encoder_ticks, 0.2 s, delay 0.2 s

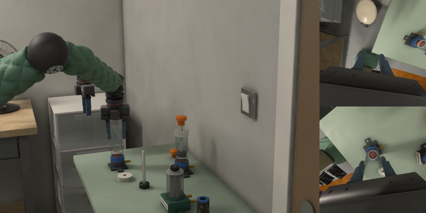R joints 133 38 -136 110 -62 66 164, 732 -204 131, 0 1 -100, 94 -35 0, 47. L joints 105 33 -91 111 -76 92 -102, 680 20 183, 0 0 -100, 0 -100 0, 38. Torso joints 545. Camera 155 -1963 724, 39 89 -25, 91 -40 -2
3565,2478,505,3301,1337,2797,3910,47,3241,2418,1018,3306,1182,3098,890,38,545

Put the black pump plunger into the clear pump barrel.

3568,2474,501,3302,1339,2800,3929,62,3241,2418,1018,3306,1182,3098,890,38,546
